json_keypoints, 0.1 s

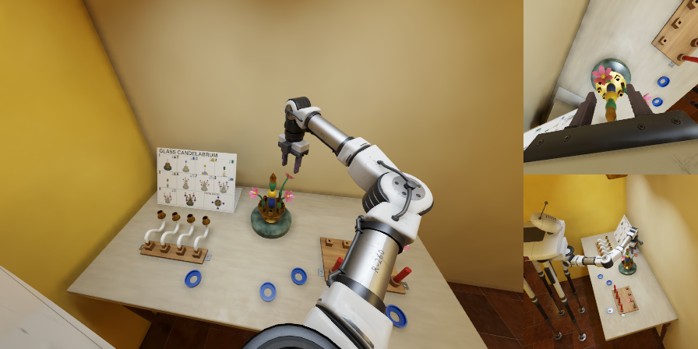R 815 137 1086, 0 0 -100, -51 -86 0, 54. Base. Camera 250 32 1486, 73 29 -62, 37 -93 0
{"arm": {"points": [815.1, 136.4, 1206.4, 834.4, 168.5, 1086.5, 796.3, 104.9, 1086.3]}, "base": [0.0, 0.0, 0.000]}

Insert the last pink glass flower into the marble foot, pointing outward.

{"arm": {"points": [815.2, 136.5, 1206.2, 834.5, 168.6, 1086.3, 796.5, 105.0, 1086.1]}, "base": [1.9, -2.4, 0.000]}
